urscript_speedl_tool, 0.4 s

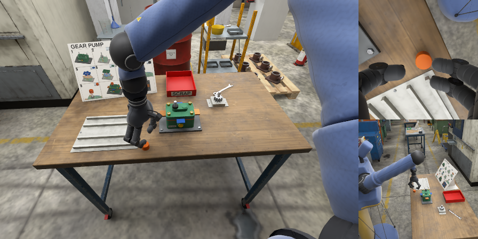R -138 526 429, -1 100 0, -48 0 -88, 37, tips 0 -30 158, 15 29 160, -15 29 160. Base. Head -12 45. Camera 589, 0 71 71, 100 0 0

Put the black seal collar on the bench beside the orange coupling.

speedl(in_tool([0.047, -0.207, -0.165, 0.00, -0.01, 0.16]), a=5)
rq_move(194)
set_thumb([0.000, 0.000, 0.000])
set_index([0.000, 0.000, 0.000])
set_middle([0.000, 0.000, 0.000])
set_base([0.000, 0.000, 0.000])
set_head([0.00, 0.00])
